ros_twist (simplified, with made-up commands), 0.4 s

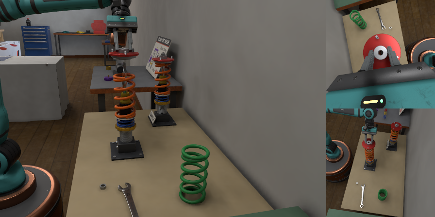R 543 -351 426, -15 -51 -85, -96 28 0, 38. Camera 193 -1257 529, 47 82 -33, 87 -49 3

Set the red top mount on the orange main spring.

twist: {linear: {x: 0.000, y: -0.001, z: -0.075}, angular: {x: 0.00, y: 0.00, z: 0.00}}
gripper: {position: 0.032}
